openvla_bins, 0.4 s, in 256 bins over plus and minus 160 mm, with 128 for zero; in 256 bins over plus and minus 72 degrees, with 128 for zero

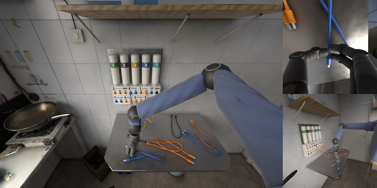R -59 412 765, -8 84 54, -40 48 -78, 1, tips 0 -14 159, 15 8 160, -15 10 160. Base. Head 7 31. Camera 769, 0 -86 -52

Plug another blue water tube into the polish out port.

128 111 118 128 128 128 0 128 128 128 128 128 128 128 128 128 128 128 128 128 128
